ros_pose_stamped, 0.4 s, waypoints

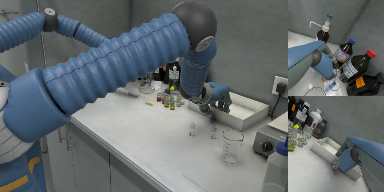R 906 -203 35, 41 3 -91, 90 11 41, 0, tips 27 60 197, 37 86 200, 8 83 199, -22 81 194. L 978 362 78, 82 2 -57, 7 -100 7, 16, tips 27 -45 198, 28 -104 200, 11 -70 120, -19 -65 107. Camera -70 -841 595, 60 69 -39, 76 -65 1
right_pose: {position: {x: 0.9057, y: -0.2029, z: 0.0351}, orientation: {x: 0.648, y: 0.731, z: 0.152, w: 0.148}}
right_gripper: {position: 0.0000}
right_thumb: {thumb_x: 0.0269, thumb_y: 0.0603, thumb_z: 0.1971}
right_index: {index_x: 0.0365, index_y: 0.0857, index_z: 0.1997}
right_middle: {middle_x: 0.0077, middle_y: 0.0829, middle_z: 0.1986}
right_ring: {ring_x: -0.0221, ring_y: 0.0808, ring_z: 0.1936}
left_pose: {position: {x: 0.9784, y: 0.3618, z: 0.0784}, orientation: {x: 0.885, y: 0.047, z: 0.463, w: 0.015}}
left_gripper: {position: 0.0157}
left_thumb: {thumb_x: 0.0266, thumb_y: -0.0453, thumb_z: 0.1979}
left_index: {index_x: 0.0282, index_y: -0.1041, index_z: 0.1996}
left_middle: {middle_x: 0.0109, middle_y: -0.0697, middle_z: 0.1196}
left_ring: {ring_x: -0.0185, ring_y: -0.0645, ring_z: 0.1066}

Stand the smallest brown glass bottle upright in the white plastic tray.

right_pose: {position: {x: 0.9059, y: -0.2026, z: 0.0335}, orientation: {x: 0.648, y: 0.731, z: 0.152, w: 0.148}}
right_gripper: {position: 0.0001}
right_thumb: {thumb_x: 0.0269, thumb_y: 0.0585, thumb_z: 0.1972}
right_index: {index_x: 0.0364, index_y: 0.0878, index_z: 0.2000}
right_middle: {middle_x: 0.0076, middle_y: 0.0846, middle_z: 0.1988}
right_ring: {ring_x: -0.0223, ring_y: 0.0825, ring_z: 0.1937}
left_pose: {position: {x: 0.9785, y: 0.3615, z: 0.0785}, orientation: {x: 0.885, y: 0.047, z: 0.463, w: 0.015}}
left_gripper: {position: 0.0076}
left_thumb: {thumb_x: 0.0266, thumb_y: -0.0513, thumb_z: 0.1979}
left_index: {index_x: 0.0282, index_y: -0.1001, index_z: 0.1996}
left_middle: {middle_x: 0.0109, middle_y: -0.0696, middle_z: 0.1193}
left_ring: {ring_x: -0.0187, ring_y: -0.0645, ring_z: 0.1058}
